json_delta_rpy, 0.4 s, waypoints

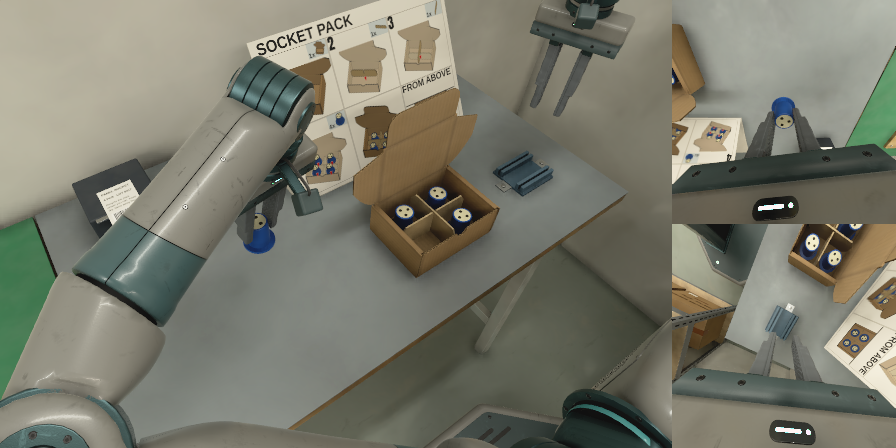R 493 -235 182, 0 0 -100, 94 35 0, 30. L 554 305 158, 26 5 -96, -16 99 1, 32. Base. Camera 136 455 694, 52 -36 -78, -56 -83 0

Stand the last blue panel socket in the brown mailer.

{"right": {"position": {"x": -0.1, "y": -0.6, "z": 0.0}, "rotation": {"roll": 0.1, "pitch": 0.0, "yaw": 0.0}}, "left": {"position": {"x": -62.5, "y": -163.0, "z": -6.2}, "rotation": {"roll": -0.4, "pitch": 0.5, "yaw": -5.4}, "grip": 0.18}}
